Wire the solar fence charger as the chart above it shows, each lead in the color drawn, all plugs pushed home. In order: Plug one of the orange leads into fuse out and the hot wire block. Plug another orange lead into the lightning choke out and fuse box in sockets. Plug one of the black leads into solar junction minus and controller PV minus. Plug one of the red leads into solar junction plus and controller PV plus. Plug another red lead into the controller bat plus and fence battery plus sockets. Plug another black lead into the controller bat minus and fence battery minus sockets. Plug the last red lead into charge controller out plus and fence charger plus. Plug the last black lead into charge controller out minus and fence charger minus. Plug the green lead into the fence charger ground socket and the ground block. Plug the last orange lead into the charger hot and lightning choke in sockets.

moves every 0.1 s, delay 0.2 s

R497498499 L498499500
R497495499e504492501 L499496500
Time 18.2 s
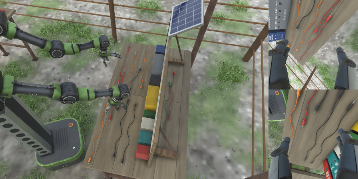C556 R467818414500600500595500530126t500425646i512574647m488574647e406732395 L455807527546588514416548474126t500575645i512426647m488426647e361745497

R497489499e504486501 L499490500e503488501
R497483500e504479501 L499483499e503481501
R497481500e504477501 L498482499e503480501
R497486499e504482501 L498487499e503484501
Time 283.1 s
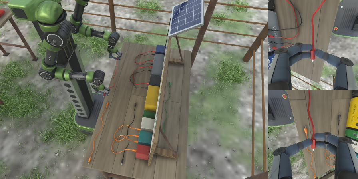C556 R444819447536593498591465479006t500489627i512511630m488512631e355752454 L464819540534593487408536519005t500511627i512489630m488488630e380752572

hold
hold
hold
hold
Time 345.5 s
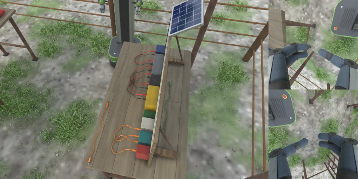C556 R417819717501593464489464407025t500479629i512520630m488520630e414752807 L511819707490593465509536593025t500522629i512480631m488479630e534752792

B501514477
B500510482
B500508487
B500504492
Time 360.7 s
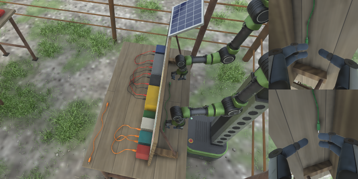C556 R590837499475597505405475519025t500479629i512520630m488520630e671762501 L567837386474596506595527482025t500522629i512480631m488479630e648762392

R498500500 L497500499
hold
hold
hold
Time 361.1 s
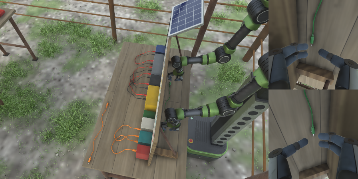C556 R586838499476597505405475519025t500479629i512520630m488520630e668761501 L563838384475597505595526481025t500522629i512480631m488479630e644761392

hold
L501499500
hold
R502499501
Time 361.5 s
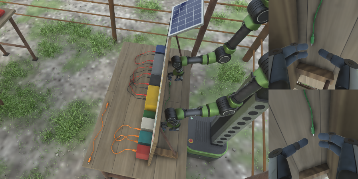C556 R586838499476597505405475519025t500479629i512520630m488520630e667761501 L563838384475597505595526481025t500522629i512480631m488479630e644761392

hold
hold
hold
Li500506502m500506502
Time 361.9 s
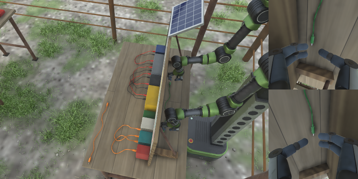C556 R586838499476597505405475519025t500479629i512520630m488520630e668762501 L563838384475597505595526481025t500522629i512480631m488479630e645761392

hold
Li500506502m500506502
Li500506502m500506502
Li500506502m500506502
Li500506502m500506502
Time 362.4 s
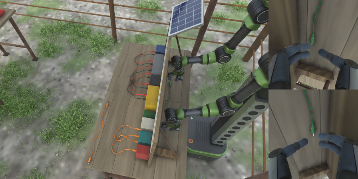C556 R586838499476597505405475519025t500479629i512520630m488520630e668762501 L563838384475597505595526481018t500522629i512486633m488486633e645761392

Li500504502m500505502
Li500501503m500502503
Li500499503m500499503
Li500498503m500497503
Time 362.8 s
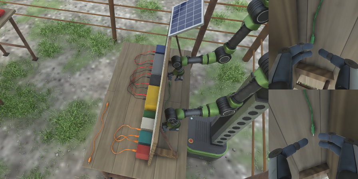C556 R586838499476597505405475519025t500479629i512520630m488520630e668762501 L563838384475597505595526481013t500522629i512491637m488491637e645761392

Li500497503m500497503
Li500497503m500497503
Li500497503m500497503
Li500497503m500497503
Li500497503m500497503
Li500497503m500497503
L502498501i500496503m500497503
Lm500496503
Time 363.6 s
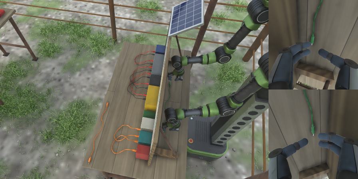C556 R586838499476597505405475519025t500479629i512520630m488520630e668762501 L563838384475597505595526481021t500522629i512483645m488484644e645761392

hold
Li500499501
hold
L501500500
R499506499500501501500 L500506502500500502500
R495519497 L497517507501502507500
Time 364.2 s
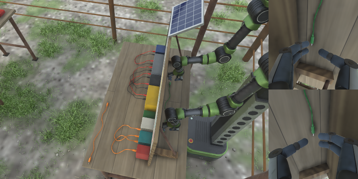C556 R586838499476597505405475519025t500479629i512520630m488520630e668762501 L563838385475597505595526481024t500522629i512481647m488481647e645761392

R492529495500502502500 L495527511502503510500
R491533495500502503500 L495530512503503511500
R493530497 L496527509502502509500
R497525498 L499522506501501506500
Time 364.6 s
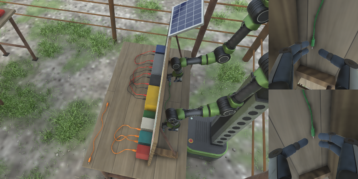C556 R584845498475597506406474521025t500479629i512520630m488520630e664761501 L561844387468594507592533480024t500522629i512481647m488481647e646762392

R499518499 L500517503
R501513500 L501512501
R501508500 L500507500
R501506501 L501504500
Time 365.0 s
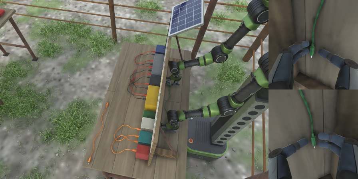C556 R582854497473596506406473521024t500480628i512520630m488520630e660759501 L560853389462592509589539479024t500522629i512481647m488481647e646761392

hold
Rt500497503
Rt500496504
Rt500495504 Lm500501500
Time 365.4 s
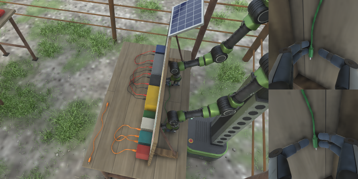C556 R583854497473596506406473521022t500482627i512520630m488520630e659759501 L560853389461592509589540479023t500521629i512480647m488480647e645761392

Rt500495505
Rt500494505 L501503500
R502504500500501499500t500497503m500499500 L503503499500499498500t500497501i500484489m500484489
R507504499499502497500t500503500i500496499m500496499 L508503499499498494500i500488484m500488484
R511504497499502495500t500507497i500492497m500492497 L512503499499497491500t500499501m500490486
R514502496498503494500t500509496i500490496m500490496 L515502499498496490500i500502493m500502493
